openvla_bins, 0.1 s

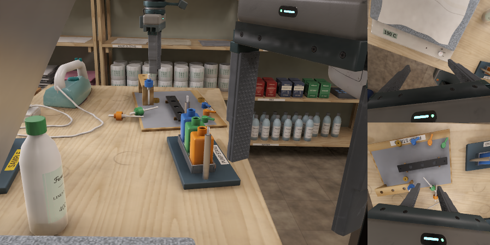R -92 -177 1140, -3 93 36, -10 35 -93, 57. L 96 52 338, -3 93 36, -51 -33 80, 128. Base. Camera 1278, 3 -93 -36

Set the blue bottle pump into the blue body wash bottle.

124 125 142 130 117 124 110 128 128 128 128 128 128 255 128 128 128
